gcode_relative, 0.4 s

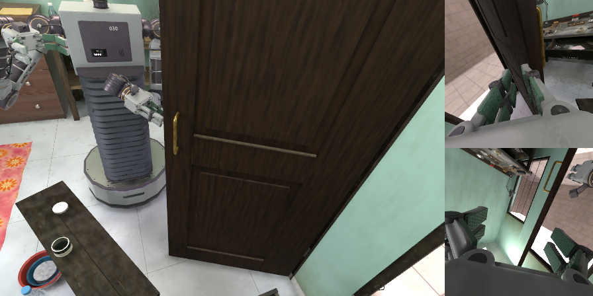R 538 -168 1240, 77 64 -7, -64 77 -4, 112. L 617 154 1005, 70 64 -31, 67 -74 -1, 22. Camera 1437 15 1562, -68 36 -64, 37 92 12

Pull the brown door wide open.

T1 G91 G1 X0.2 Y0.3 Z-0.1
T2 G91 G1 X28.5 Y22.0 Z-1.4 A-5.7 B5.9 C-10.4 S22.0
